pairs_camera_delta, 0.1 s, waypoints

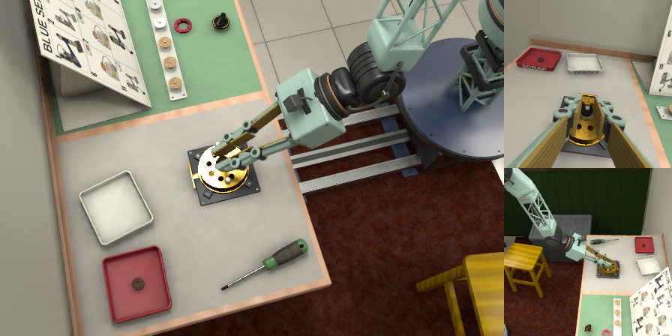R -51 -24 1069, -80 42 43, -27 -89 37, 23. Camera 1050, 3 -39 -92

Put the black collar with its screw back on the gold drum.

position x=+0 y=+0 z=+0 rotation rx=-0.2 ry=+0.0 rz=+0.3 grip=+13
